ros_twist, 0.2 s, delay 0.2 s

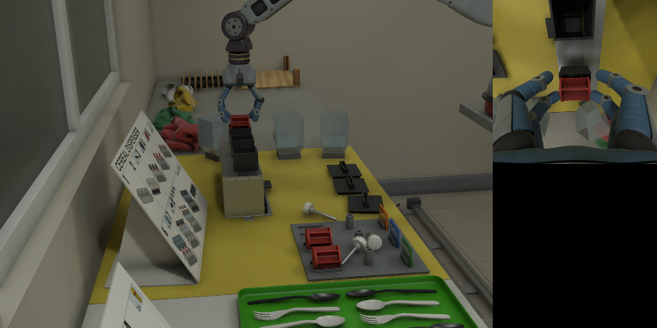R 888 -273 194, 3 -1 -100, 100 -1 3, 64, tips 18 -40 146, 18 40 146, -18 32 146, -18 -32 146. Base. Camera 973 1463 649, -5 -94 -33, -100 7 -4

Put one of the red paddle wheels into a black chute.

twist: {linear: {x: -0.001, y: 0.001, z: -0.021}, angular: {x: 0.00, y: 0.00, z: 0.00}}
gripper: {position: 0.064}
thumb: {thumb_x: 0.000, thumb_y: 0.000, thumb_z: 0.000}
index: {index_x: 0.000, index_y: 0.000, index_z: 0.000}
middle: {middle_x: 0.000, middle_y: 0.000, middle_z: 0.000}
ring: {ring_x: 0.000, ring_y: 0.000, ring_z: 0.000}
cmd_vel: {linear: {x: 0.000, y: 0.000}, angular: {z: 0.00}}
